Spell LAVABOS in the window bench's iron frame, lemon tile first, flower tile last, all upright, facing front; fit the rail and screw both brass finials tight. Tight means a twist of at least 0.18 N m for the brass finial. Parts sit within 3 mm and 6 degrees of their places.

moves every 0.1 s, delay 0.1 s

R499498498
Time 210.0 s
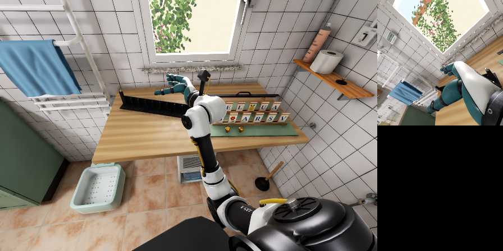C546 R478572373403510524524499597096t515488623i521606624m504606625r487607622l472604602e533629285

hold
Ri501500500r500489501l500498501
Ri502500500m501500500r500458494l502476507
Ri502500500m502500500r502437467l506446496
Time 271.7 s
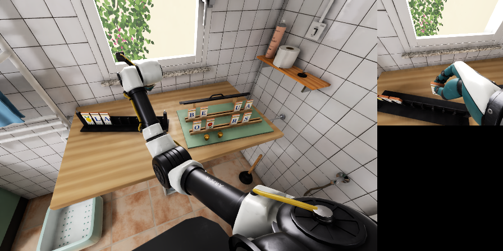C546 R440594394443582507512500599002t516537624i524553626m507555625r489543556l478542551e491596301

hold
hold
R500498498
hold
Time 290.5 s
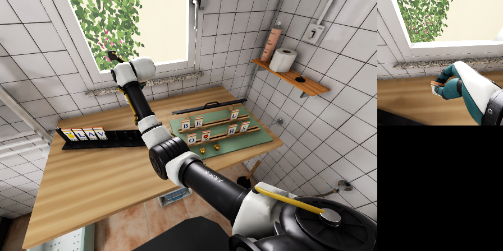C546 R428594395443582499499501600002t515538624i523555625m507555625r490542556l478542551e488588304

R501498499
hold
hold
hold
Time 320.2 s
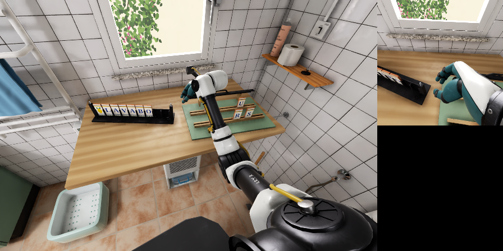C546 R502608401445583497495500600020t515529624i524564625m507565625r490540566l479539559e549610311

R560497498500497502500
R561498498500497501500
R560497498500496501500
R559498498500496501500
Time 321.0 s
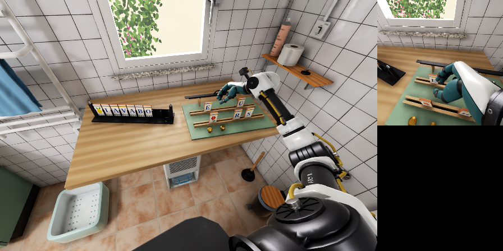C546 R548608401442581492486500599020t515529624i524564625m507565625r490540566l479539559e595587303

R560498498500496501500
R560498498500496502500
R560498498
R557498498500497501500
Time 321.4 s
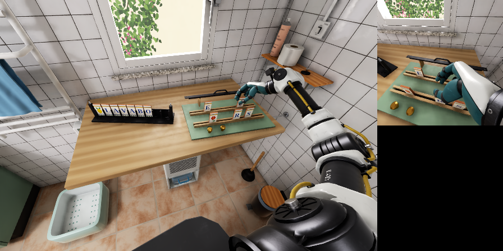C546 R571607401441580489481500598020t515529624i524564625m507565625r490540566l479539559e601577302

R549498498500497500500
R542499498500497501500
R530499497
R514499496499499500500
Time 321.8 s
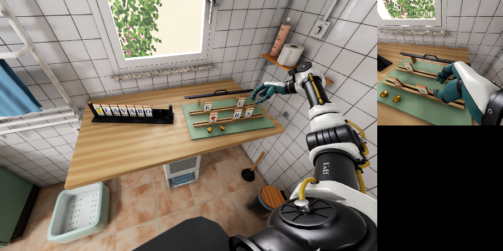C546 R589607402440579487478499598020t515529624i524564625m507565625r490540566l479539559e595574309

hold
hold
hold
hold
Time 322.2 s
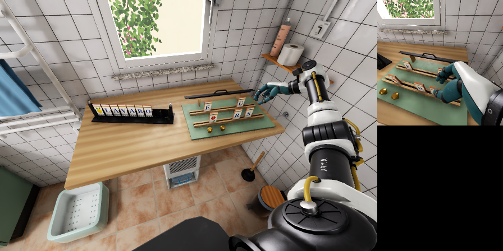C546 R590608401440579486478500598020t515529624i524564625m507565625r490540566l479539559e594574310

hold
hold
R498497497
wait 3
R492510499
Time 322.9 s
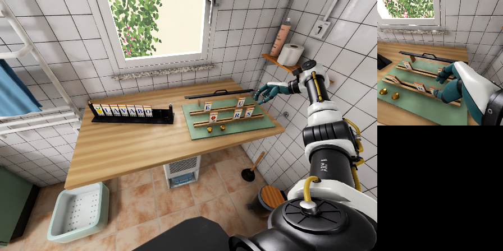C546 R589607401440579486478500598020t515529624i524564625m507565625r490540566l479539559e594574310

R486521500500499501500
R485528500
R490525500t500504500i500495500m500495500
R495523499
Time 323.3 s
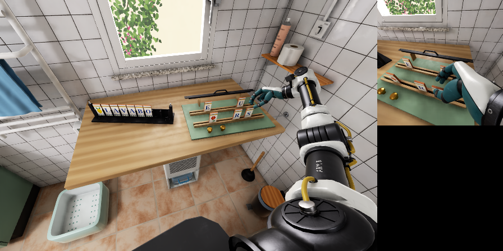C546 R585617402440578485477500597018t515530624i524563626m507564625r490540566l479539559e592578311

R497520498t500504500i500494500m500495500
R498512497t500504500i500494500m500495500
Ri500494500m500495500
Rt500503500i500494500m500495500
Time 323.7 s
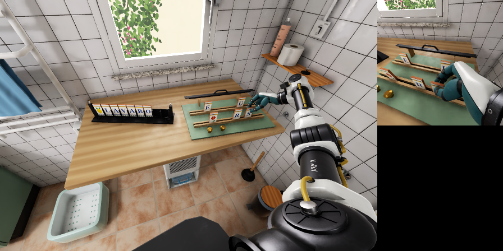C546 R585623402440578485477500597006t515535624i524556626m507557625r490540566l479539559e589580312

Rm500495500
Ri499498499m500499499
Rt501509497i499496498m499497498r500500498l500500499
Rt502514495i499494497m499496497r500500497l501500497
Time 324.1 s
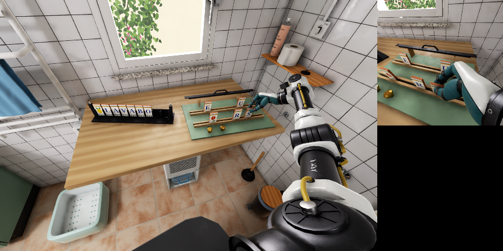C546 R585623402440579486477500597004t515535624i524553626m506555625r490540566l479539559e589580312

R499486497t502515495i499493497m499494497
R499464497i498492497m500493497r500500497l501501497
R499443496r500500497
R498436496l500500498
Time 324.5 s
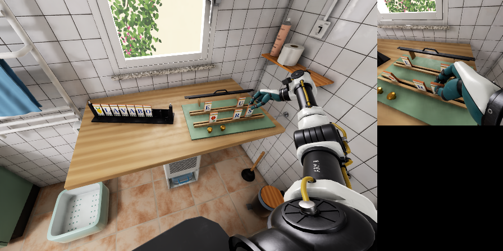C546 R585612402440579486477500597002t515536624i524553625m507554625r490540562l479540555e593577310

R488442496501501500500m499494497r500500497l500500498
R471455496501502500500
R453472495500503500500r500501497l500501498
R442486495500503501500
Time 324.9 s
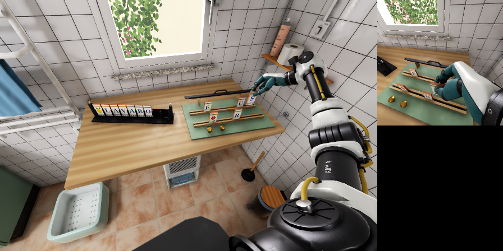C546 R576595402440579487479500598002t515536624i524553625m506554625r490540559l479540553e599573306

R438495494500503501500
R437498495500503501500r500501498l500501499
R437498495500503500500
R437498496500503501500
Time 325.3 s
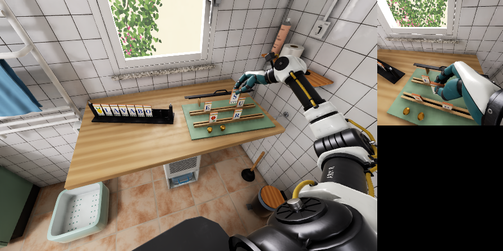C546 R553594400439579489483500599002t515536624i524553625m506554625r490541557l478541552e599578304

R437498496500503501500r500502499l500501499
R437498496500503501500
R438498495501503500500
R438498495501503500500
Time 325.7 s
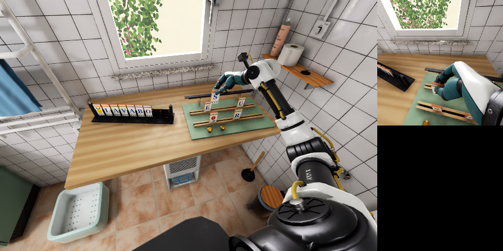C546 R529594399438578492487500599002t515536624i524553625m506554625r490543556l478542551e585593308

R438498495500503500500
R438498496500504500500
R438498496
R438499495500503500500
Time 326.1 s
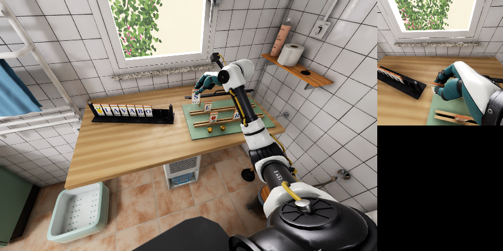C546 R506594397438578495492500600002t515536624i524553625m506554625r490543556l478542551e559605313

R439498495500503499500
R438498495500504499500
R438497496501504500500
R438498495501503500500
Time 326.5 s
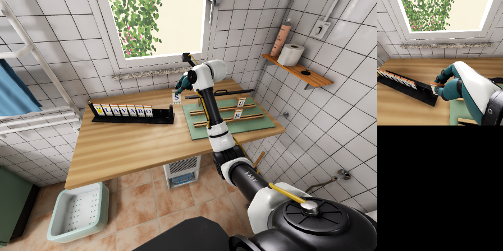C546 R483594396438578497496500600002t515536624i524553625m506554625r490543556l478542551e530608312

R442502497500503500500
R447510499500503500500
R461521503
R480531507
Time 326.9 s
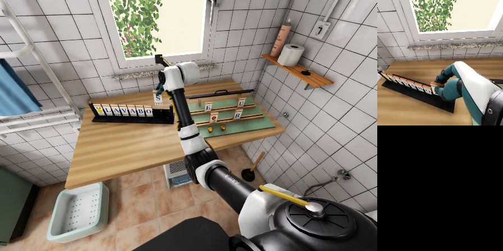C546 R463598396438578499499500600002t515536624i524553625m506554625r490543556l478542551e511606307

R496529508
R502517504
hold
hold
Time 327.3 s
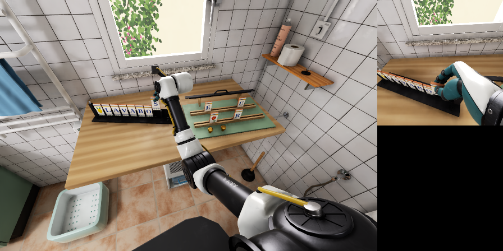C546 R462606398438578500500500600002t515536624i524553625m506554625r490543556l478542551e512608306

hold
R499498499500501499500
R500498499
R500499500
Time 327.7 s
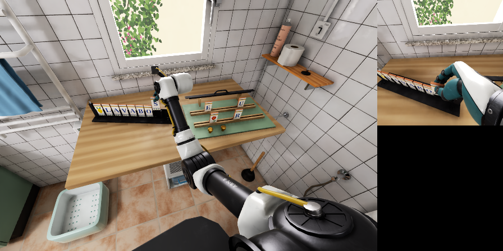C546 R462606398438579500500500600002t515536624i524553625m506554625r490543556l478542551e511608306

R499500501500501500500
R499501502500502500500
R498501503500503500500
R499502503500503500500
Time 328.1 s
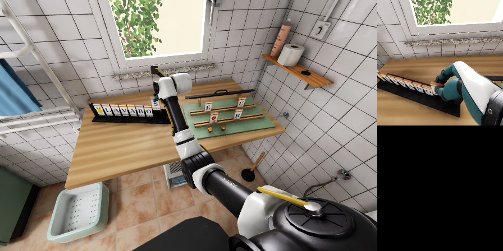C546 R461607399439579501503500600002t515536624i524553625m506554625r490543556l478542551e511608306

R498502503500503500500
R499502502
R499502502
R500502502500501499500
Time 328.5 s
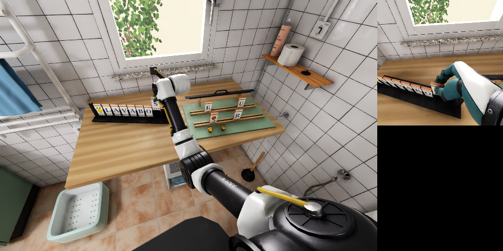C546 R461608401439579503505500600002t515536624i524553625m506554625r490543556l478542551e510607306

R500503501
R499503500
R499505498
R499503498
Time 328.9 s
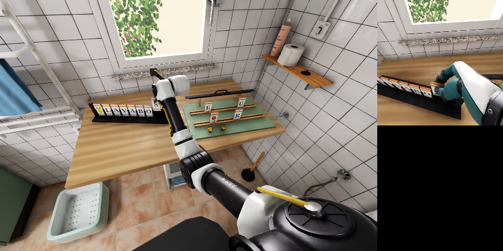C546 R461610401439579503506500600002t515536624i524553626m506554625r490543556l478542551e510608306

R500501498
hold
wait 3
R501498500
hold
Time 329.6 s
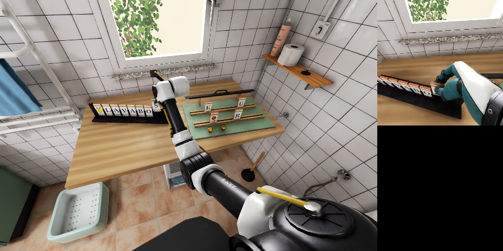C546 R461611401439579503506500600002t515536624i524553626m506554625r490543556l478542551e510608305

hold
hold
R499514499
R500528498
